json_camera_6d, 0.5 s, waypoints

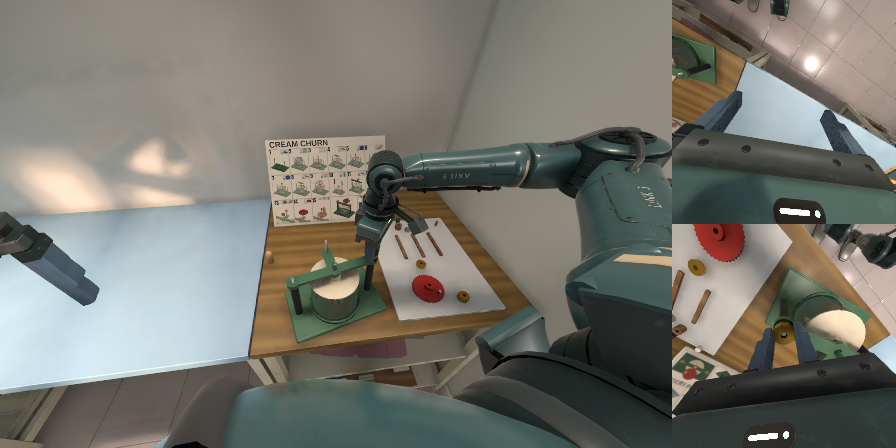R 86 67 530, 0 75 66, -50 57 -65, 27. L -323 88 220, 0 75 66, -91 27 -31, 110. Base. Camera 1412, 0 -75 -66
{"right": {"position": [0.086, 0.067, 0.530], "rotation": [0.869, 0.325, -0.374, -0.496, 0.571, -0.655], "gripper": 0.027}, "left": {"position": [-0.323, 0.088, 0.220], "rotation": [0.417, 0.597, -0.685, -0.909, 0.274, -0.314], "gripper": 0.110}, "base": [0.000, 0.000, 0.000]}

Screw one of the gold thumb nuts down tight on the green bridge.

{"right": {"position": [0.086, 0.067, 0.531], "rotation": [0.250, 0.634, -0.732, -0.968, 0.165, -0.188], "gripper": 0.000}, "left": {"position": [-0.323, 0.088, 0.220], "rotation": [0.417, 0.597, -0.686, -0.909, 0.274, -0.314], "gripper": 0.110}, "base": [0.000, 0.000, 0.000]}
